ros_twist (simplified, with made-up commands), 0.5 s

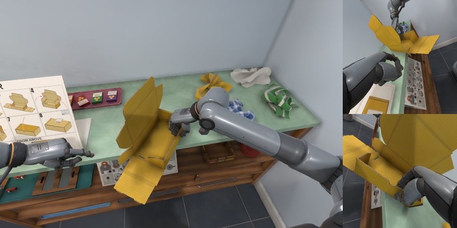R 501 -115 868, -1 1 -100, 58 82 1, 6, tips 17 33 124, 25 58 125, 6 53 125, -13 55 121. L 431 263 887, 7 -16 -98, -42 89 -17, 0, tips 35 -77 94, 29 -109 121, 6 -40 65, -13 -38 59. Base. Camera 128 -15 1395, 67 -13 -73, -19 -98 0

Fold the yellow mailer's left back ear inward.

right_twist: {linear: {x: 0.000, y: 0.000, z: 0.000}, angular: {x: 0.00, y: 0.00, z: 0.00}}
right_gripper: {position: 0.000}
right_thumb: {thumb_x: 0.003, thumb_y: 0.032, thumb_z: -0.011}
right_index: {index_x: -0.002, index_y: -0.018, index_z: -0.007}
right_middle: {middle_x: 0.000, middle_y: -0.006, middle_z: -0.004}
right_ring: {ring_x: 0.001, ring_y: -0.007, ring_z: -0.002}
left_twist: {linear: {x: 0.000, y: 0.000, z: 0.000}, angular: {x: 0.00, y: 0.00, z: 0.00}}
left_gripper: {position: 0.000}
left_thumb: {thumb_x: 0.000, thumb_y: 0.000, thumb_z: 0.000}
left_index: {index_x: 0.000, index_y: 0.000, index_z: 0.000}
left_middle: {middle_x: 0.000, middle_y: 0.000, middle_z: 0.000}
left_ring: {ring_x: 0.000, ring_y: 0.000, ring_z: 0.000}
cmd_vel: {linear: {x: 0.000, y: 0.000}, angular: {z: 0.000}}
